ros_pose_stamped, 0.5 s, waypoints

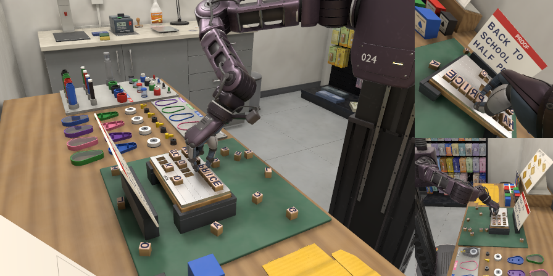R 469 -203 87, 0 0 -100, 97 -23 0, 8, tips 13 25 105, 13 52 106, 5 38 53, -8 36 47, -18 35 43. Base. Camera 867 297 491, -57 -68 -46, -77 64 0
pose: {position: {x: 0.4688, y: -0.2027, z: 0.0875}, orientation: {x: 0.784, y: 0.621, z: -0.002, w: 0.001}}
gripper: {position: 0.0080}
thumb: {thumb_x: 0.0133, thumb_y: 0.0245, thumb_z: 0.1049}
index: {index_x: 0.0133, index_y: 0.0518, index_z: 0.1058}
middle: {middle_x: 0.0055, middle_y: 0.0383, middle_z: 0.0525}
ring: {ring_x: -0.0081, ring_y: 0.0360, ring_z: 0.0472}
little: {little_x: -0.0184, little_y: 0.0350, little_z: 0.0429}
base: {forward: 0.0000, left: 0.0000, turn_left: 0.000}

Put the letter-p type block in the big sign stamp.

pose: {position: {x: 0.4688, y: -0.2028, z: 0.0874}, orientation: {x: 0.784, y: 0.621, z: -0.002, w: 0.001}}
gripper: {position: 0.0190}
thumb: {thumb_x: 0.0135, thumb_y: 0.0171, thumb_z: 0.1041}
index: {index_x: 0.0132, index_y: 0.0604, index_z: 0.1052}
middle: {middle_x: 0.0055, middle_y: 0.0378, middle_z: 0.0560}
ring: {ring_x: -0.0081, ring_y: 0.0355, ring_z: 0.0497}
little: {little_x: -0.0184, little_y: 0.0351, little_z: 0.0449}
base: {forward: -0.0001, left: -0.0001, turn_left: 0.000}
